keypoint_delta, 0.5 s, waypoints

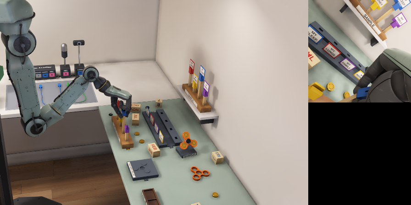R -81 1034 1654, 18 96 -20, 97 -15 17, 1, tips 17 42 148, 23 69 150, 8 54 76, -13 52 67. Base. Camera 1945, 3 50 87, 100 -6 0

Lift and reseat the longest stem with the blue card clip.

R500500500484502497515498502t501489500i497512499m500498511r500496509 B500500500
